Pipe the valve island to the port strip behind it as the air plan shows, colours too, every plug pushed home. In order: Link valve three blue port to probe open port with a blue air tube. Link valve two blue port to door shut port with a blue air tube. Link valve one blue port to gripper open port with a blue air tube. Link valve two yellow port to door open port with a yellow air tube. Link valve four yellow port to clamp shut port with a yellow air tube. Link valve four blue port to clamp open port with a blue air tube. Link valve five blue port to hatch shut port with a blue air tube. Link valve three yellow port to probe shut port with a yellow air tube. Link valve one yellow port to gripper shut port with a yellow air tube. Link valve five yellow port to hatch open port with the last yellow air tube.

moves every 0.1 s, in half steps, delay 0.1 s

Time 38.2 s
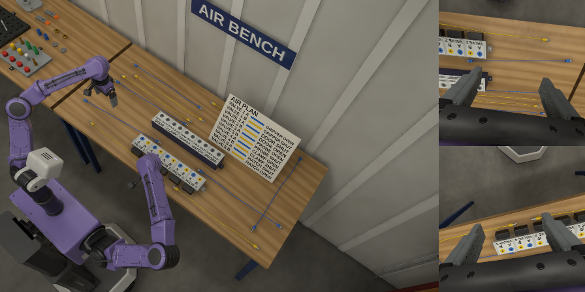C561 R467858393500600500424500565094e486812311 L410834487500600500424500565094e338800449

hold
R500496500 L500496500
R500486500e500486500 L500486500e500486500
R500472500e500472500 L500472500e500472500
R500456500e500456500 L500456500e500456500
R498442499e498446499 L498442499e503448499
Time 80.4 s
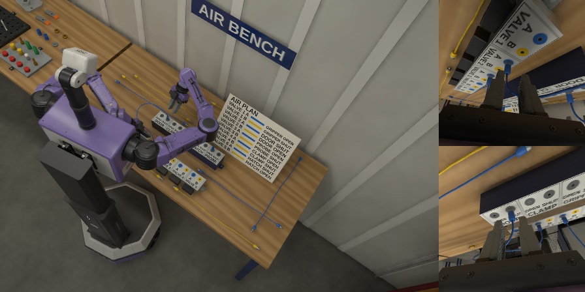C561 R482881509467587464564493423026e524826448 L452889469553584495512498599026e369832533

R529466524501526460500 L439464583517510533500e448418518
R528480522502526458500e496474511 L438476596516512535500e442430511
R525488519502528458500e490466515 L436484606518512537500e439442506
R523496518502528458500e487468516 L437490615518512537500e441452502
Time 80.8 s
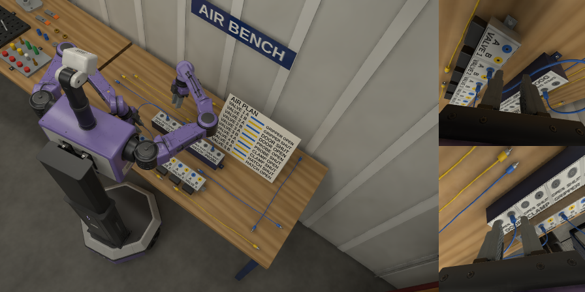C561 R487875513483594469548481415030e523818451 L442883482538593501519492598030e361819536

R524500516502526458500 L437494621519512538500e442460500
R524504516502526458500 L434498627519514538500e449466497
R522508515502526458500 L436502629519514538500e454472497
R523508513504528458500 L437504632519512538500e463476496
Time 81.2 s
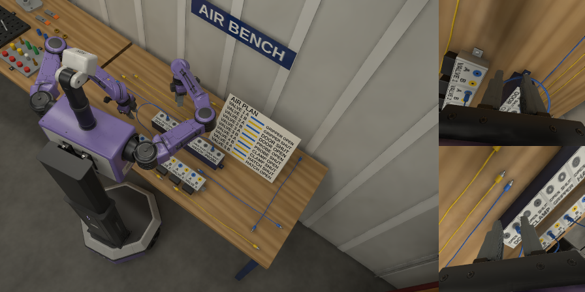C561 R491875516501596471529472408030e521813454 L432882501518598509529486595030e351812536

R521512513503528460500 L439508633519512538500e469482496
R522512511503528460500 L441508632518510537500e483486495
R522514511501528460500 L444508630518510537500e484490498
R520514510502528458500 L446510629518510537500e496492499
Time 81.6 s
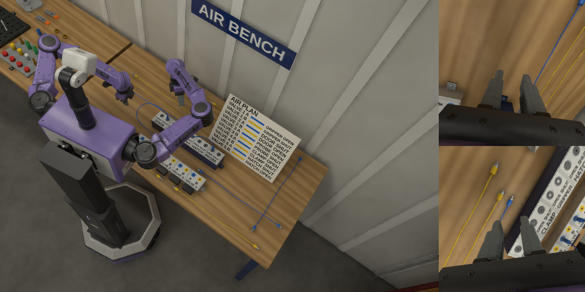C561 R494878518520593470504469405030e516809459 L421883525497598519539484591030e344808536

R520514508502528458500 L448510626516508536500e504496500
R519514507501528460500 L450512620515508538500e513494501
R519512507501528460500 L450510614515506538500e521500502
R519512506500530461500 L454508609516506541500
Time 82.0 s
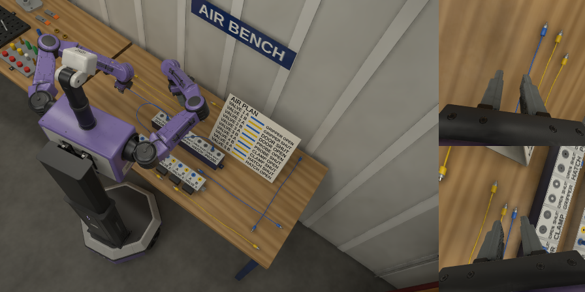C561 R498880519536587466481471406030e510807465 L413885545478594527546485587030e345808536

R519510506500530461500 L456506601517504543500
R519510506500530461500 L457506593516504545500
R519510506500530461500 L457504586516504547500e551504501
R521508506500530461500 L460506579516504547500
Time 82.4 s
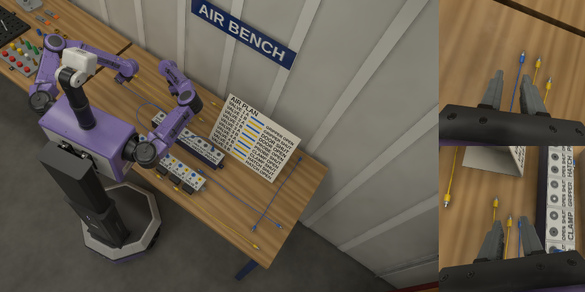C561 R501882520548577459459478411030e501806471 L405886561457583535551490585030e352807536

R519508507502530462500 L460508572516504547500
R517510507502530462500 L466516564516504545534
R516512504500530461500 L469526557515504543500
R512516503501528464500 L477540542512502535500e549544496
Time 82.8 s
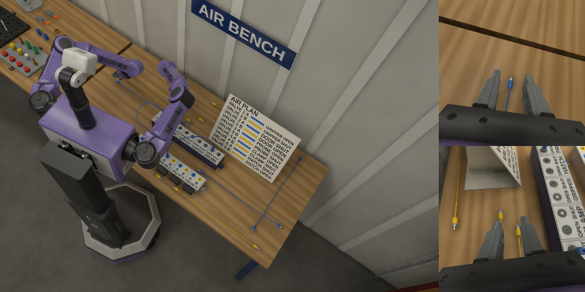C561 R504883521555568451443488419030e495808475 L400887571440569542554496584053e359809536

R510518502501524470500 L484556530507502524500
R506520500501516477500 L491560518506502513500
R503518499 L494556509
R501514498500504494500 L497540501
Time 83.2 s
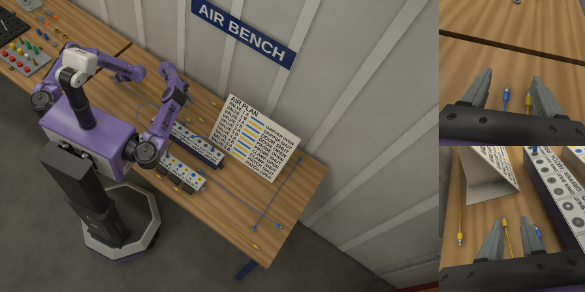C561 R505886522559558444432499427030e486814479 L397896576432558545555500584064e366817535

L498524499
hold
L500504500500500500500
hold
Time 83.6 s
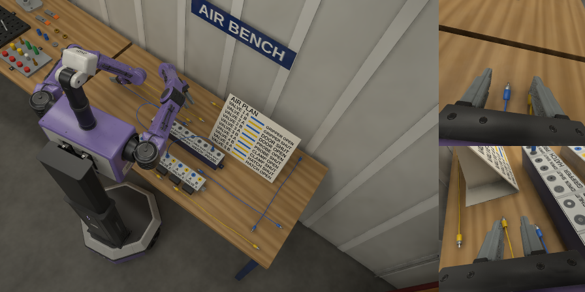C561 R505887521559557443431500428030e484816479 L397900576432557546555500583064e368820535

hold
L503518497500502500466
L504536495
L504550495e513538494
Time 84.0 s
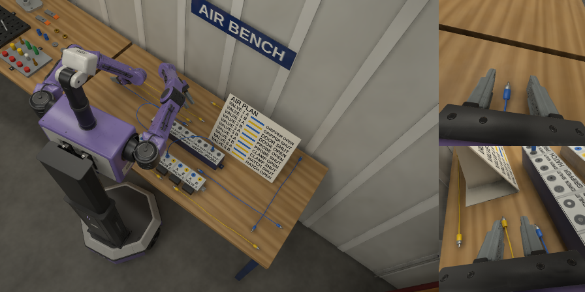C561 R505887521559557443431500428030e484816479 L397902575432557546556500583030e369821535

L503550497500502500500e511540494
L503544499
L501538498
L501526498
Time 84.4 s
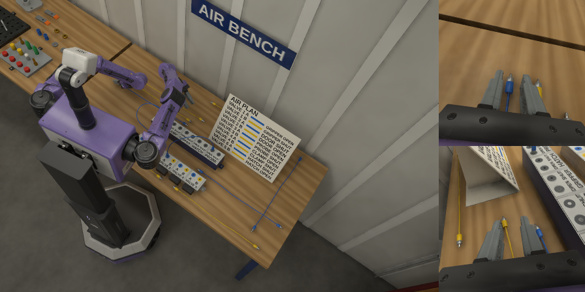C561 R505887521559557443431500428030e484816479 L398909575432557546556500583030e370826534

hold
hold
L501502498500500500470
hold
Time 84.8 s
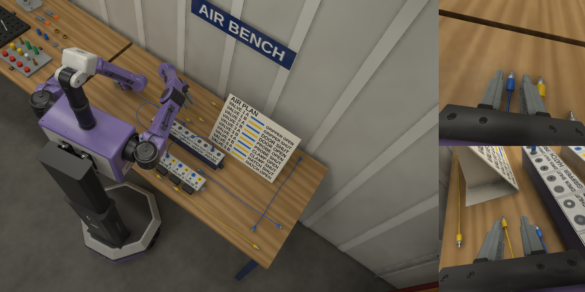C561 R505887521559558443431500428030e484816479 L398911575432557546557500583023e371828533

hold
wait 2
L500492500
L500482500
L499472502
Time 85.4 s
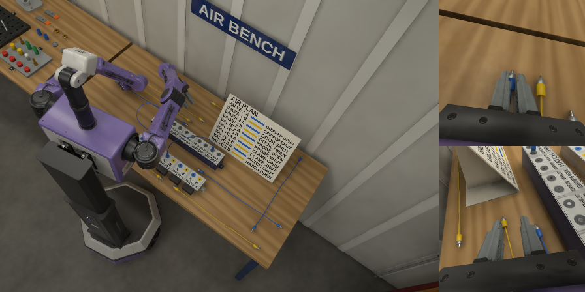C561 R505887521559557443431500428030e484816479 L398911575432557546556500583013e371828533

L498470499
L498476499
hold
hold
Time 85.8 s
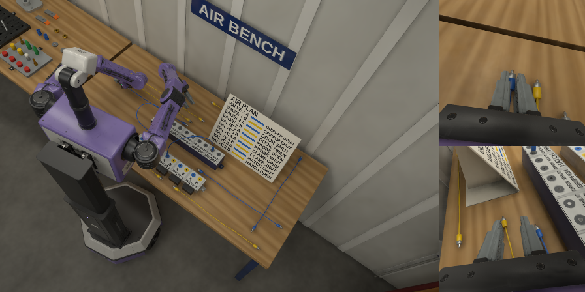C561 R505887521559557443431500428030e484816479 L398907575432557546557500582013e370825534

hold
hold
R490502503501498498500 L481498514e479504504
R482502508503496499500 L464498526
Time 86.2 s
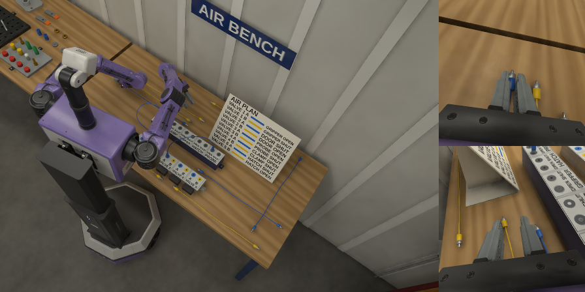C561 R505888521559557443431500428030e484816479 L398906575432557546556500583013e370824534

R477504521505496498500 L444500538
R475502531507494499500 L439500540
R464502516503498499500e479514504 L447500535500498500500
R449502488500500500500 L461498528
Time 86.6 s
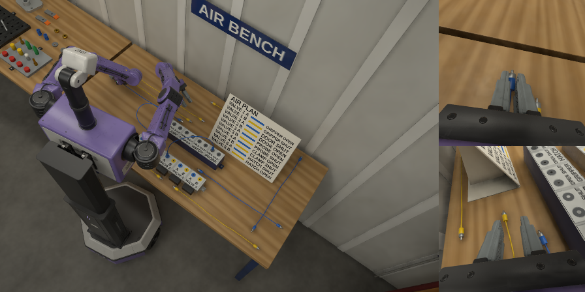C561 R501888525561558447433503426030e480818481 L388906581432557546556500583013e362824536

R430510459497504501500 L476498516
R423522444495504502500 L486498509
R434538450 L491498505
R454554464496504500500 L494500504
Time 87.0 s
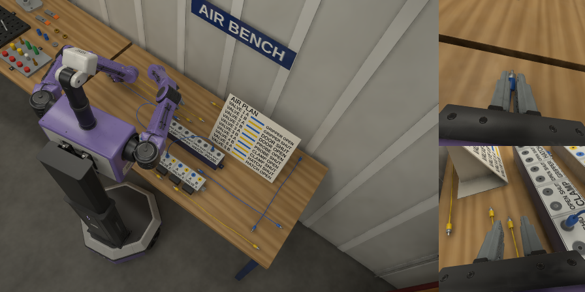C561 R491890519560558445432501427030e480815481 L385906584432557546556500583013e360823536

R477556482
R490550492e493546501
R499532497e498530499 L500500500
hold
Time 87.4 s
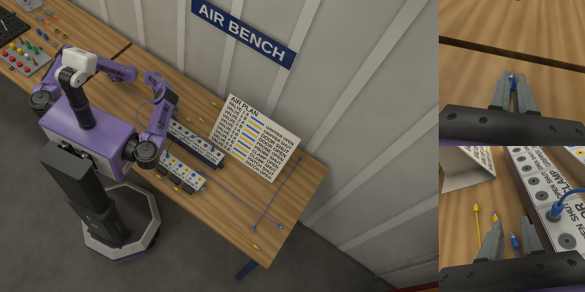C561 R487899516559557443431500428030e477820481 L385906584432557546556500583013e360823536

hold
hold
hold
hold
R500520506500492500500
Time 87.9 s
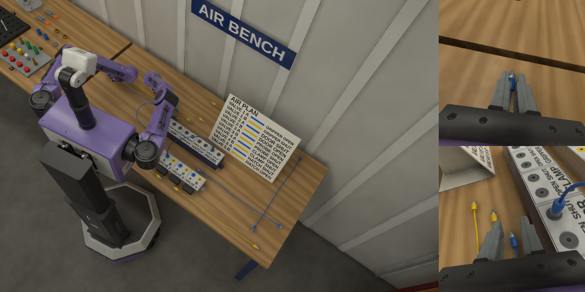C561 R487900516559557443431500428030e477822481 L385906584432557546556500583013e360823536

R498538510500484500500
R497550512500482500500
R498550510500486500500
R500546506
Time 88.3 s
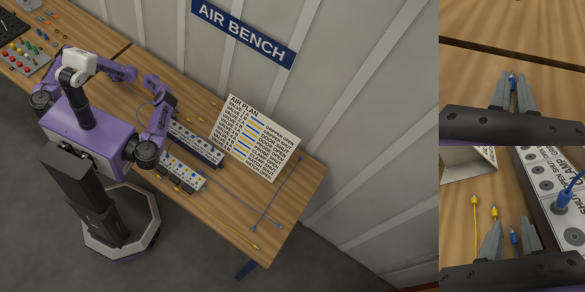C561 R486905517563557447435500424030e475826481 L385906584432557546556500583013e360823536

R499538502
R500524500502498501500
R500512500
hold
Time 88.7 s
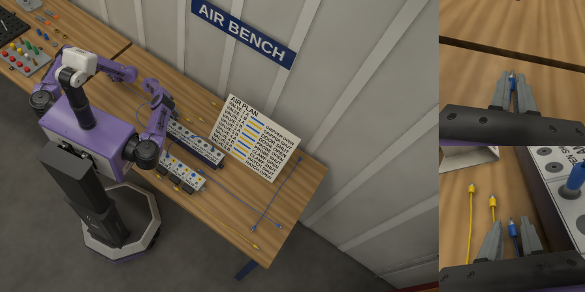C561 R486911518564557449438500422030e473832481 L385906584432557546556500583013e360823536

R500502500500500500471
hold
hold
hold
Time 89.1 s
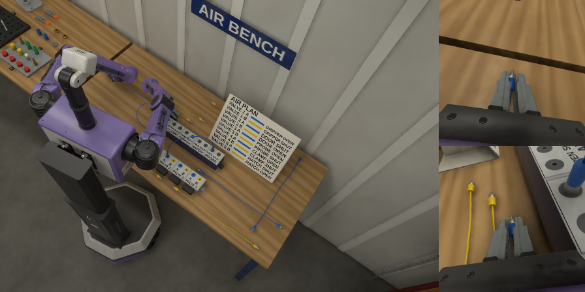C561 R486911518565557449438500421013e473832480 L385906584432557546556500583013e360823536

R501500498
R501492498
R501480498
R500472500
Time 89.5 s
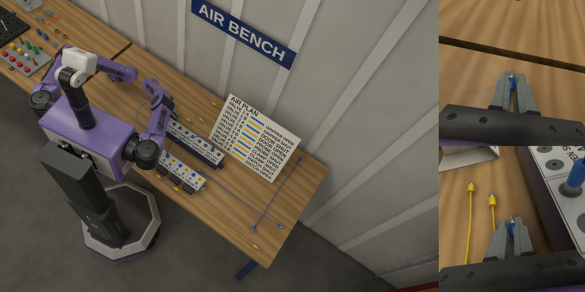C561 R486911518565557449438500421013e473832481 L385906584432557546556500583013e360823536

R500470500e514478501
R500478500
hold
hold
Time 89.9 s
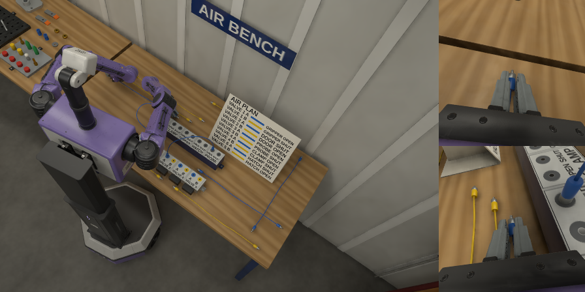C561 R486907518564557449438500421013e475827481 L385906584432557546556500583013e360823536

hold
R500474500499496504500 L501476498497500497500e486488503
R500452500498492510500 L506452496494498493500e473474504
R503434499498484521500 L513438490489498485500
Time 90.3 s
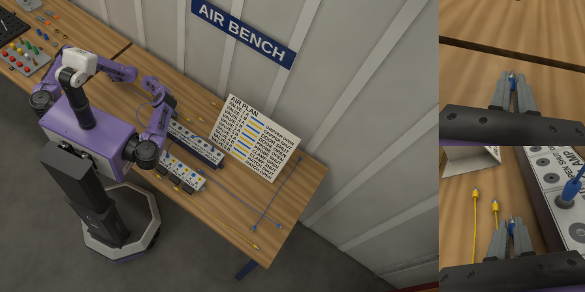C561 R486905518565558450439499421013e477824481 L385905584432558545556500583013e358822536

R506434496496478531500 L519442484482496480500
R512442492497472535500 L525456480475496477500
R517454490497470540500 L530470478469494475500
R522464487497468540500 L536486474465494473500
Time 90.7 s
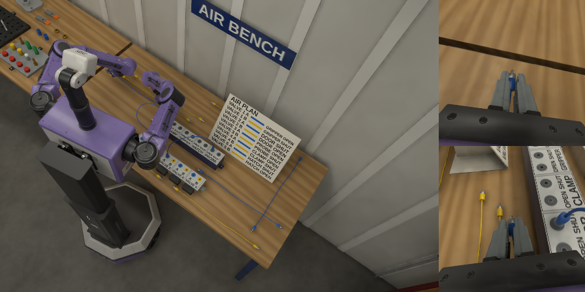C561 R487896518561566456448491415013e486814479 L387896582438568539554502584013e353817537

R526472484497468540500 L539494468465494475500
R527476481498468538500e597484440 L542500461463494474500
R528478479500468539500 L544502455463494474500e489508500
R528480479500468539500 L545502447464494473500
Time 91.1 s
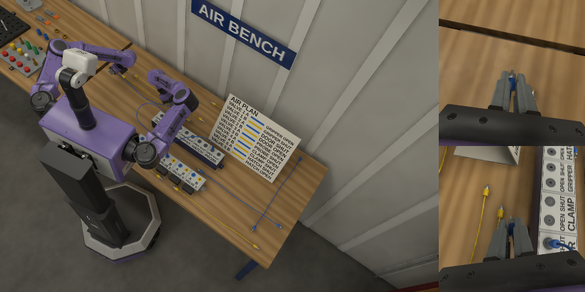C561 R491890515551579466471479407013e505808468 L394895576449584520553512584013e351815537

R527482481498468538500 L546502439464494471500
R524480482498468538500 L549500425464494471500
R523478481497468540500 L550496412465494469500
R520476482497468540500 L552492396468492466500e466508499
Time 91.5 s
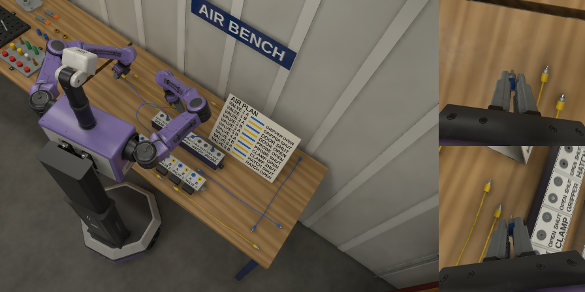C561 R495887512539588473491475404013e515808460 L401895568461592503552520583013e349816536

R518474481495468539500 L554486381469492464500
R516474483493468538500 L552482370474490462500
R514476482493470540500e532516452 L550480363477490461500
R514478482491470539500e529522455 L547480360482490463500
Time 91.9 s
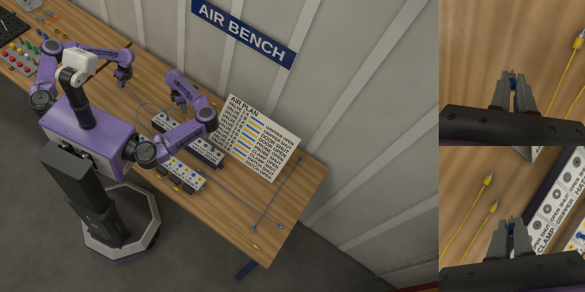C561 R498883509523594477515473405013e523810450 L410893550480597486553523581013e343817536

R516482481491470539500e525524458 L547480360484490464500
R519484480491470539500e521520463 L546480363489490463500
R520488478488470541500 L544482369491490464500
R519490475488472541500 L541482374494488465500e467520491
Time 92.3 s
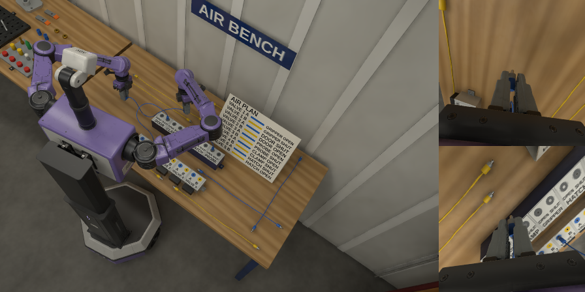C561 R501880506506597474537474411013e528813443 L418890527501597477553519583013e335818535

R519490475488472541500 L540484378496488466500
R518496471488472541500 L540488383496488466500
R520498471488470541500 L541490385496488466500
R517502468488470541500 L544494390496490466500
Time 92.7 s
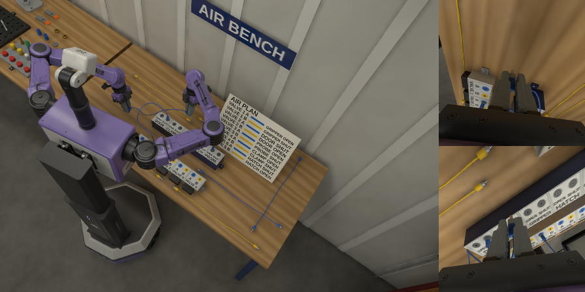C561 R504878502488594468557479420013e530816439 L425888507522595476550510586013e331821533

R514508465491470539500 L545500393498490467500e514534501
R506518457491472539500 L551512400495490468500e527548502
R498530452492472538500 L554524407495490470500e536560501
R487540452492478531500 L556536423495494474500
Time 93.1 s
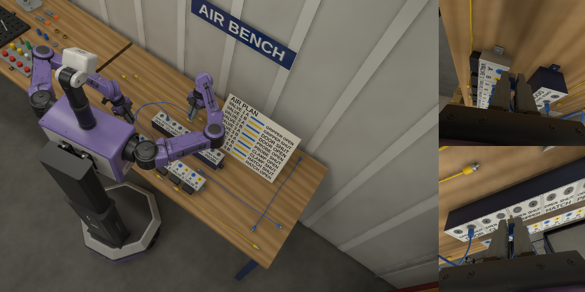C561 R507880496474587459573490432013e531819436 L432888490540589476546503589013e333825534

R482546454494484521500 L551544443495496481500
R479544461497490514500 L543544463
R480538470 L532538478499498493500
R486524481 L520524488
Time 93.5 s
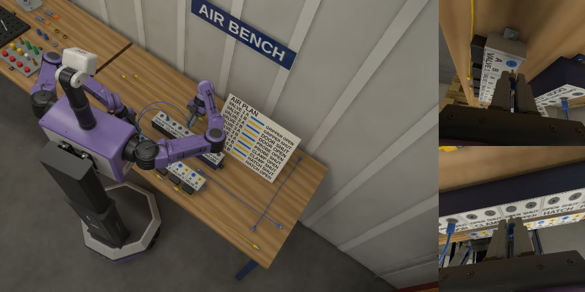C561 R504887488466581452581499441013e531823433 L441894479550583475544501590013e341834534

hold
hold
L500502500
hold
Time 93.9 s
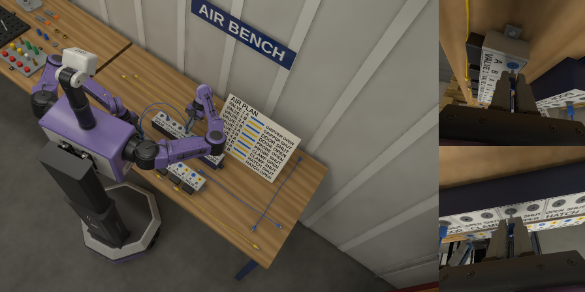C561 R502890486465581452581500442013e532825432 L443897478552582475543500590013e344837533

hold
hold
R500504500 L500504500
R500508500 L498510499
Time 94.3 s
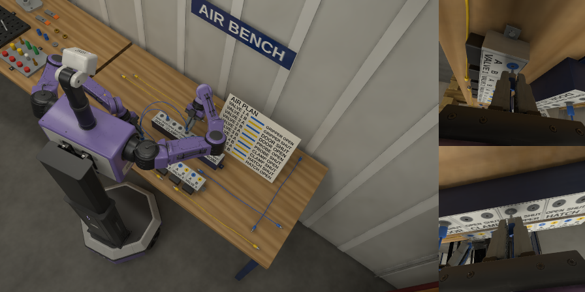C561 R502890486465581452581500442013e532825432 L443897478552582475543500590013e344837533

R501514498 L498514499
R501516498 L498516499
R500518500 L500518500
R500520500 L500522500
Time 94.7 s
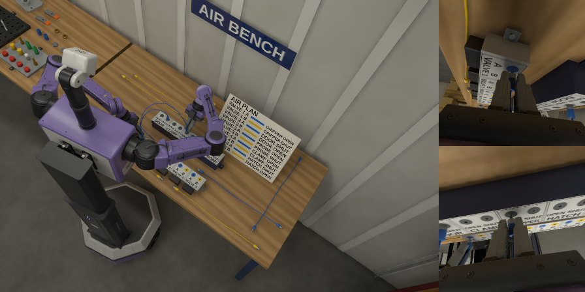C561 R503891486465580452581500442013e532825432 L443899478552582475543500590013e344838533

R500522500 L500524500
R500526500 L500526500e500518494
R500526500 L500526500
hold
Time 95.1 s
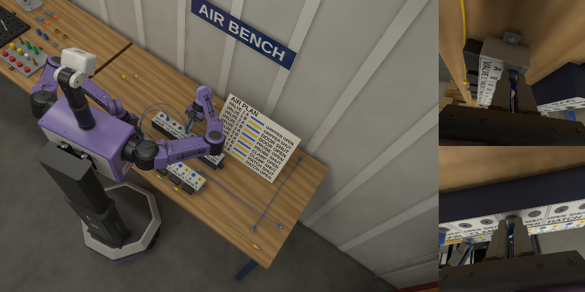C561 R503893486466580452581500442013e531826433 L443901478553581476543499590013e343840532

R500508500 L500510500
R500498500 L500500500
R500496500 L500498500
hold
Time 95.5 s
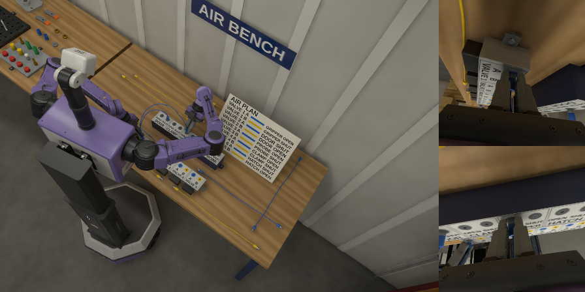C561 R503894486465580452581500442013e531826433 L443901478553581475543499590013e343840532

hold
hold
hold
R500496500500500500513 L498498499500500500513
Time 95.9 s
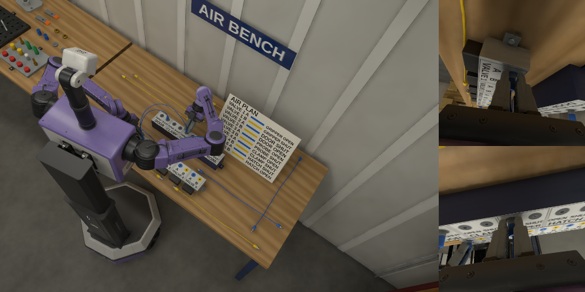C561 R503894486465581452581500442013e532826432 L443901478552582475543500590013e344840532

hold
hold
hold
R500498500 L499498502
